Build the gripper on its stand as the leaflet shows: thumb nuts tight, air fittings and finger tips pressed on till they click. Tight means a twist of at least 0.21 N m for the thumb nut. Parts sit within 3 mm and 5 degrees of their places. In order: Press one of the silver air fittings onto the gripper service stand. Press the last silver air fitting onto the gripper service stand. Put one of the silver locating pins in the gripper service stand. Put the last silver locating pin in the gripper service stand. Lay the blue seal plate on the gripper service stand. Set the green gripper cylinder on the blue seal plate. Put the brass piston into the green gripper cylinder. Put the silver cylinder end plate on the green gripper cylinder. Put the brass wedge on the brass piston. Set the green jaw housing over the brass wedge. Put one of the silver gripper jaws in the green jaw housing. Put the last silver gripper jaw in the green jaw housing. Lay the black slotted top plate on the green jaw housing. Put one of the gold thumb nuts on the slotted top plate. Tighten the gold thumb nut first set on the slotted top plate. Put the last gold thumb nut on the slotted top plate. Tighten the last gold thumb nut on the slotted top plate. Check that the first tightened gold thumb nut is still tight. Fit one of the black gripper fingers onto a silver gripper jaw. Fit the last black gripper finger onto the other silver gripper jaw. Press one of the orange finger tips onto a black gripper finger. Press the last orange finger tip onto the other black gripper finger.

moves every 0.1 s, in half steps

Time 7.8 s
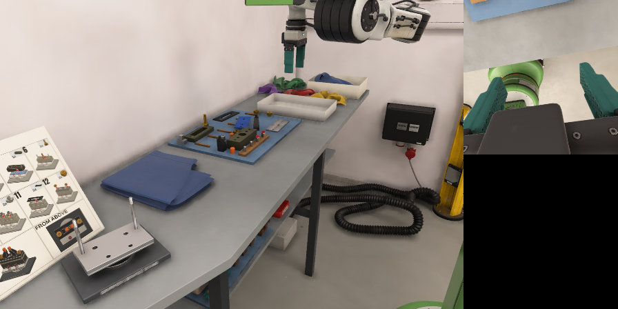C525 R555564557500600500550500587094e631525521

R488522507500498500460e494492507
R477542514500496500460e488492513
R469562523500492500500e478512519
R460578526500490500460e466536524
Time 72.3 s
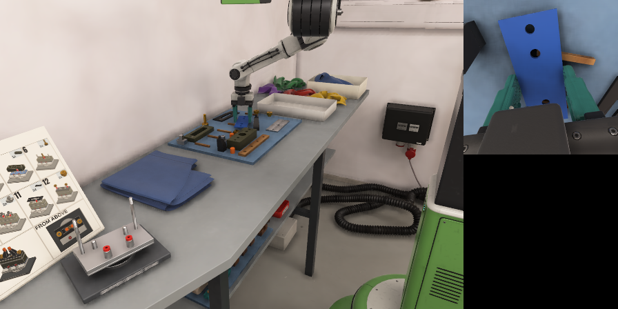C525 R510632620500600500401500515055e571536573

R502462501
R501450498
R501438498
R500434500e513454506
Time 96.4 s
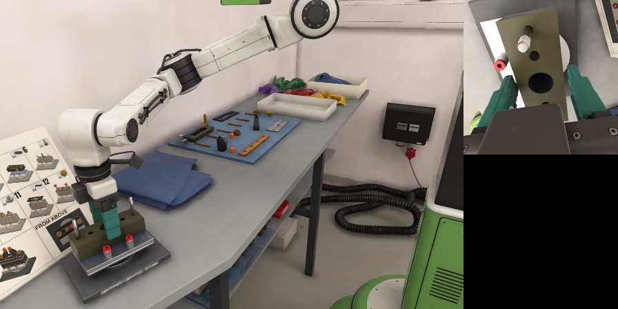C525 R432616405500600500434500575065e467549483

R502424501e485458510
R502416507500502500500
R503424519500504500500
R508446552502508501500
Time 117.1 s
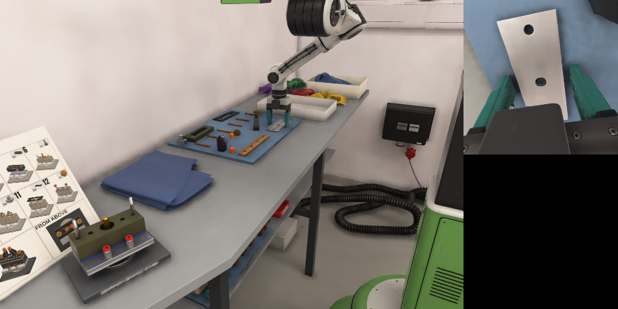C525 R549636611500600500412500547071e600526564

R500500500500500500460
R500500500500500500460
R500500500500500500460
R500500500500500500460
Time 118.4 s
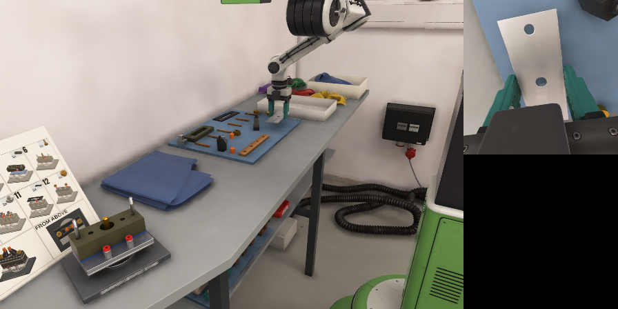C525 R549624611500600500412500547056e603517563

R500444500
R501464498
R500482500
hold
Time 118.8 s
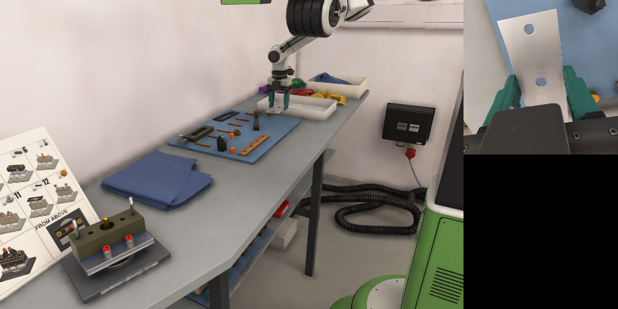C525 R549615611500600500412500547056e604511562

hold
hold
hold
R494490492
R486480482
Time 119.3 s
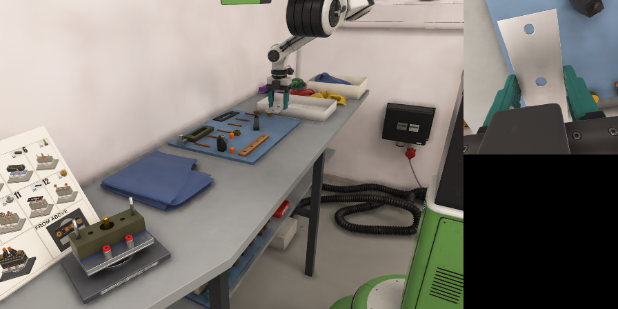C525 R548614610500600500412500547056e604511562

R471476463500502500500
R454480442500504500500
R440482425500504500500e495484503
R434486415500504500500e485490508
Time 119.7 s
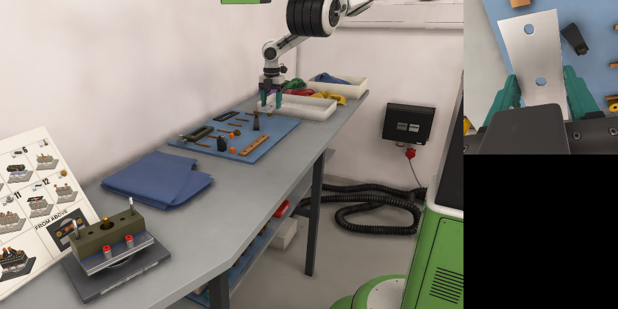C525 R538610597500600500413500549056e604507562

R433490411500504500500e478498513
R431492410498504499500e475504516
R431490412498506501500
R431492410
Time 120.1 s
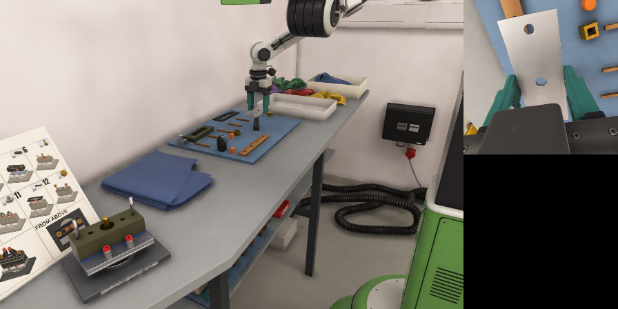C525 R523608578500600500415500553056e599508565

R431490410500504500500
R431490412500504500500
R431490412500506500500
R433490413500506500500e428524528
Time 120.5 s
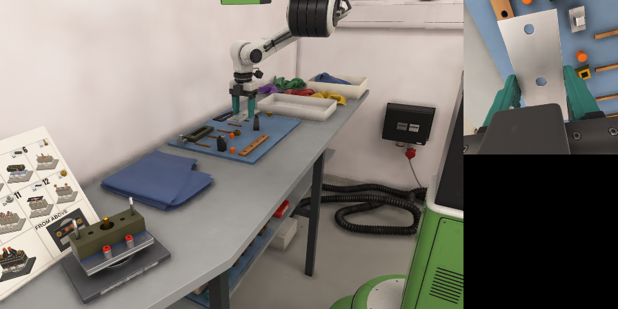C525 R508606559500600500417500556056e589513571

R431492410e422528526
R431492412499504502500e417530523
R431492410498506501500
R433490411
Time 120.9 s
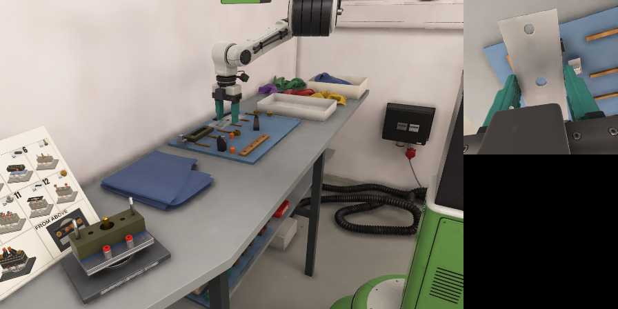C525 R494605540500600500419500559056e571520576

R438490408500504500500
R439490406500506500500
R441490405
R446490404500504500500e383526486
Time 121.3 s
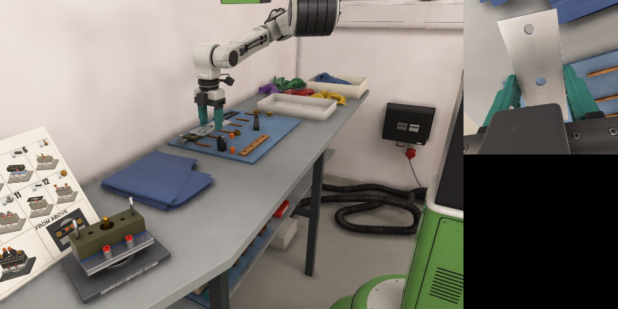C525 R481603520500600500421500561056e547527576

R451490401500504500500e384526478
R451490399499504502500e382524467
R454490398498506501500
R457490399500506500500
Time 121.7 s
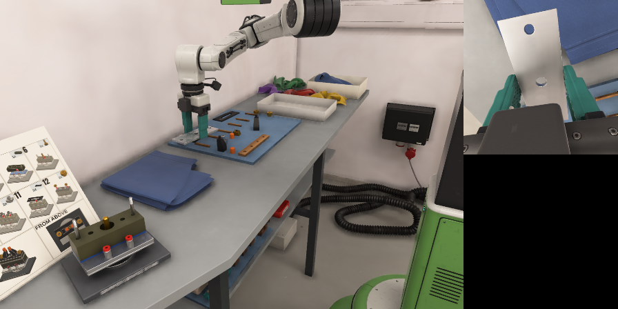C525 R470601498500600499423500564056e523532570

R458492397500504500500
R458492397500504500500
R458490397498504499500e401512431
R458490397498504501500e405506424
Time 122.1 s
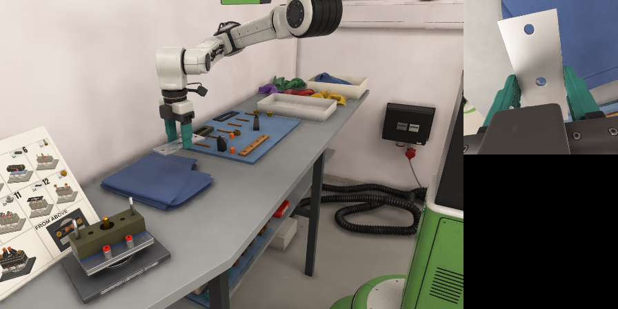C525 R461599477500600500425500567056e500536557

R458490397499504502500
R458490395500506500500
R458490395
R458494397499504502500e432500407
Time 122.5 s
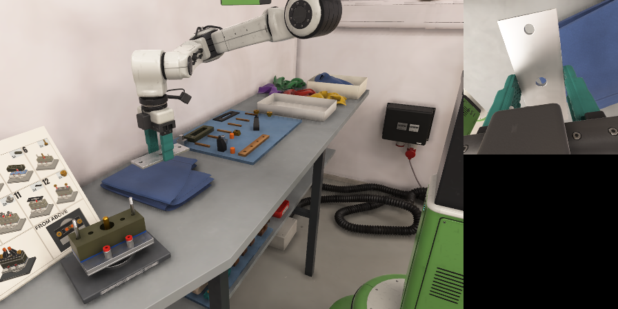C525 R452598454500600500428500569056e481538538

R458494397499506502500e441496407
R458494397e448496405
R460496398498504501500e455500400
R460496398499504502500e460496398
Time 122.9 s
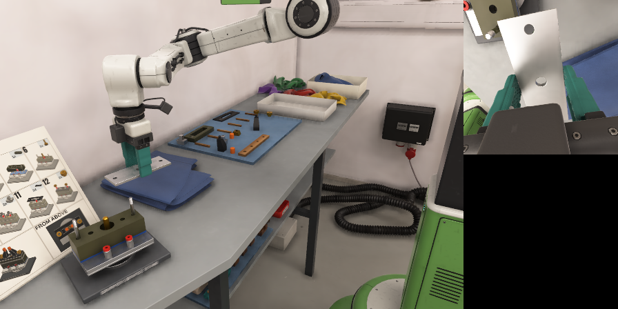C525 R443597432500600500430500572056e470537517

R458498397499506502500e467494395
R458498397e473492395
R462502406498504501500e480494399
R465504418499504502500e489496412
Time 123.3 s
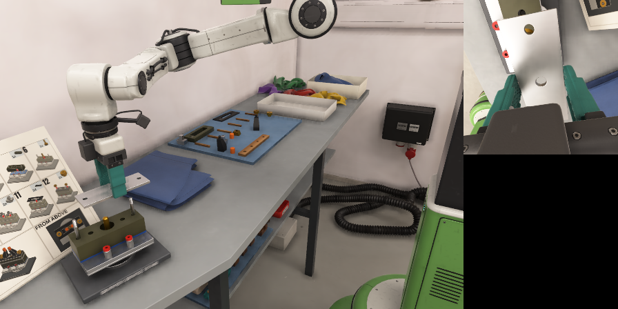C525 R435597411500600500433500574056e464536495

R474508443e494498432
R484510467499502502500
R493508488
hold
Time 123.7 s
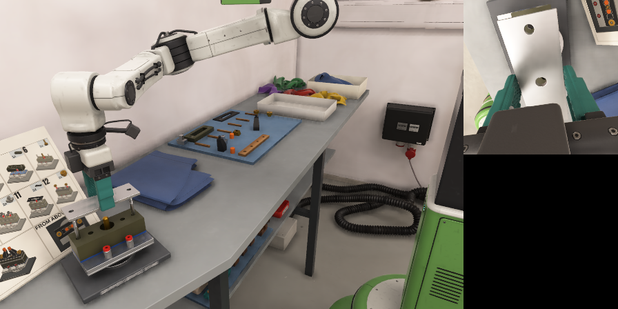C525 R432599405499600500434500575056e463536485

hold
R499498502
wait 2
R500504500501500498500
R502510501
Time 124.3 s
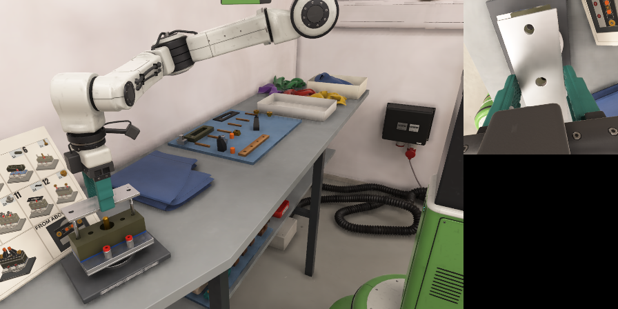C525 R432600405500600500434500575056e463537485

R502512501
R500512500
R500512500
R500512500
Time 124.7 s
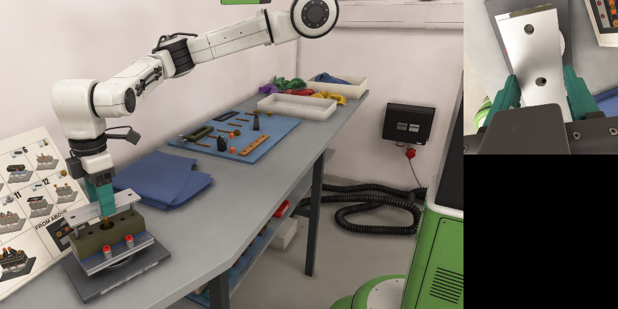C525 R432603405500600500434500575056e464538485

R500512500
R500518500
R500530500
R502540501
